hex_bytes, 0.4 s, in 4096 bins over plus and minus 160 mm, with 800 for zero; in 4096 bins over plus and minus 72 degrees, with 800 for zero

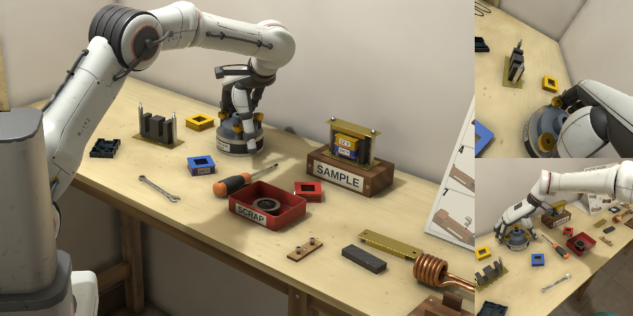R 9 758 1716, 0 100 1, -35 -1 94, 136, tips 21 -16 175, 30 149 177, 6 149 178, -18 149 173, -39 145 147. Base. Camera 799, 0 43 90, 100 -1 0

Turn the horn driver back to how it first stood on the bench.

801800664800800800000800800800800800800800800800800800800800800800800800800
